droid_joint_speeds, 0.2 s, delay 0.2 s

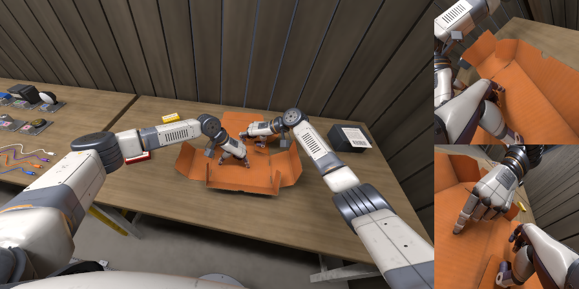R joints 52 15 -42 57 80 -67 -67, 659 -46 29, 13 16 -98, 12 98 17, 29, tips 16 16 107, 16 78 108, 6 44 74, -10 41 66, -21 39 60. L joints 64 27 -81 82 92 -54 -44, 544 12 13, 1 -1 -100, -4 100 -1, 72, tips 16 13 122, 16 -103 125, 6 -43 74, -10 -40 66, -22 -39 59. Torso joints 681. Base. Camera 125 14 591, 66 11 -74, 17 -99 0

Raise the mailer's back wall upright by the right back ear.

[0.11, 0.20, 0.11, 0.13, 0.10, -0.25, 0.05, 0.69, 0.000, 0.000, 0.000, 0.000, 0.000, 0.000, 0.000, 0.000, 0.000, 0.000, 0.000, 0.000, 0.000, 0.000, 0.000, 0.00, 0.00, 0.00, 0.00, 0.00, 0.00, 0.00, 0.41, 0.000, 0.000, 0.000, 0.000, 0.000, 0.000, 0.000, 0.000, 0.000, 0.000, 0.000, 0.000, 0.000, 0.000, 0.000, 0.000, 0.000, 0.000, 0.00]
